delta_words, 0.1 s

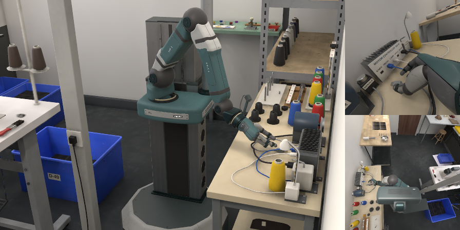R 349 789 1487, 87 49 -6, -11 7 -99, 18, tips 15 23 124, 15 70 125, 7 43 74. Base. Camera 1612, -2 41 91, 100 4 0

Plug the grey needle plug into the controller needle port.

R right 3 down 3 near 1 tipaway 0 open 1t499500500i500500500m500500500 B500500500
